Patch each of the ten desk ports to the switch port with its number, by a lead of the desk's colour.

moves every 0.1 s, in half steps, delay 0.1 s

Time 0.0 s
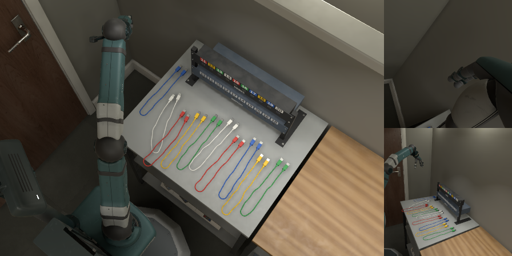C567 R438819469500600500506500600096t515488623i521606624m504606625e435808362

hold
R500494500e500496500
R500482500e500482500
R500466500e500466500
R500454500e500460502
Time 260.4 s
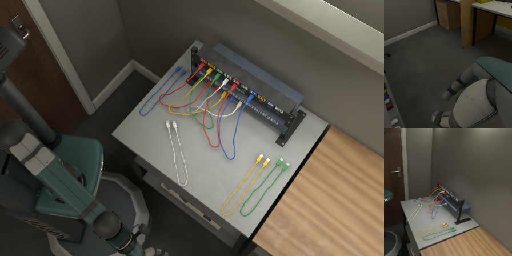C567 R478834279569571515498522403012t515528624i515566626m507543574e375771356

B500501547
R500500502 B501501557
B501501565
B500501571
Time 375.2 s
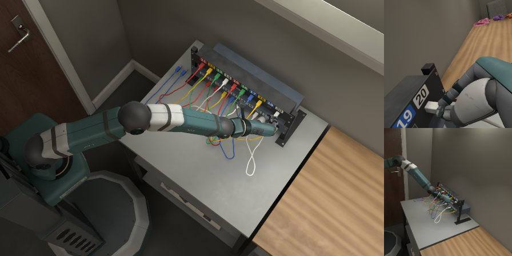C567 R575867412551553568580500440000t513538624i517551626m506544570e456789379

hold
R503510510500500500500
R496510498
R494510498
R494506500500500500500
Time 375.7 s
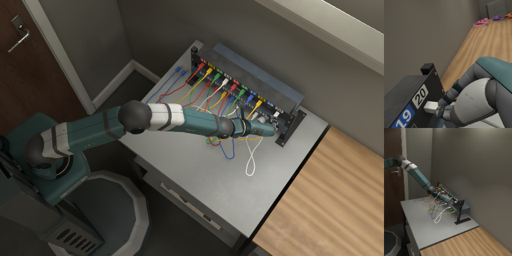C567 R575867411551553568580500440000t514538624i517551626m506544570e456788378

R492500493
R487494485500502500500
R473488480498502502500t500508498i501493497
R463484481t501508498i501494498
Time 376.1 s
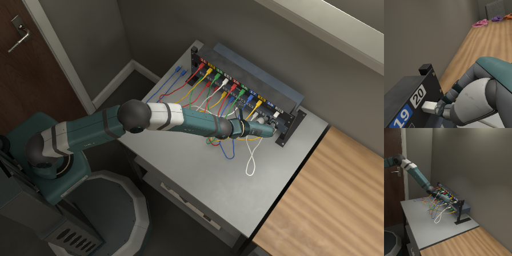C567 R573866409552553567579500439000t515539624i517547624m506544570e455784377

R440498495496498502500t501510497i501493497m500500499
R419518514496494504500t502512497i501492497
R404532527494490504500t502507499i500499500
R399536532494490504500m500500501
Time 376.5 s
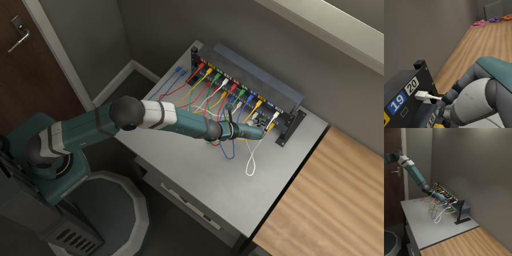C567 R562866408550555567580499440000t513538625i517547624m506544570e451777377

R399538532494488506500t502503499i500503501m500500502
R399538532494488506500t502504499i500501500m500500503
R397540532494488504500t501505498i500498499
R397538532494486504500t501505499i500497499m500500501
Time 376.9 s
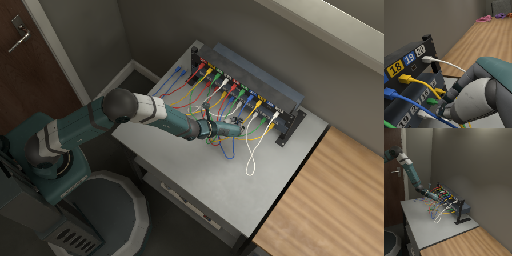C567 R538875414543560568585499447000t514539625i517550625m506544572e446771381

R399538532494486504500t501502499i500501500
R399538532494486504500m500500501
R399538530494486504500i500502500
R399536532494484506500t501504499i500501500
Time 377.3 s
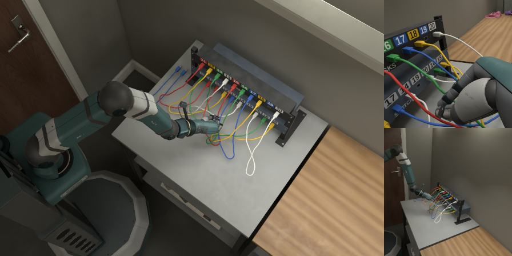C567 R519882420536564568589498455000t514538625i517549625m506544573e444770385

R399536532492484503500
R399538532492482503500
R397540532494482504500
R397538532494480504500
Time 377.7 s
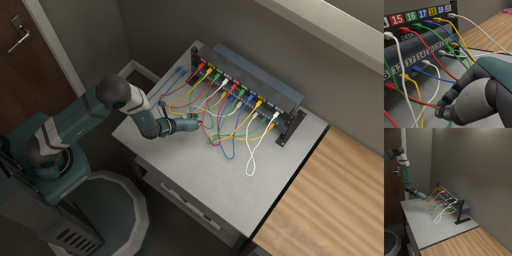C567 R498890425526568568594499466000t514538625i517549625m506544573e442771391

R397538532494480504500
R399538532494478502500
R399538530494478502500t501503499i500502500
R399538530494476504500
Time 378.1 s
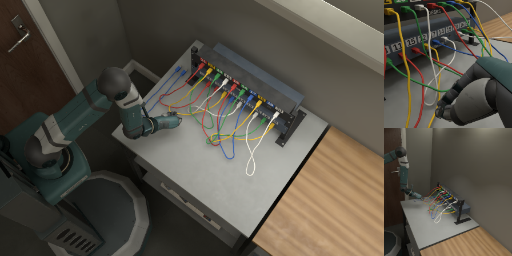C567 R476899432515572568598499480000t514538625i517549625m506544573e441775400

R399538532492474501500
R401536533494474502500t501504499
R417530530496478502500
R438524525496482502500
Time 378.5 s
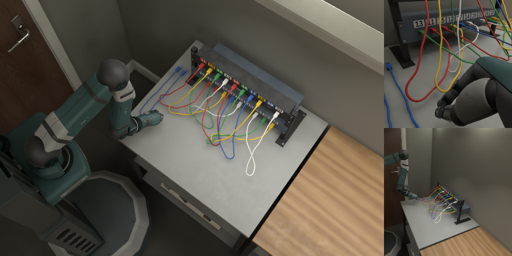C567 R453907438501576565600499499000t514538625i517549625m506544573e437784414

R456518521496486502500m500500499
R469514518498490500500
R483508513500494500500
Rt501503499
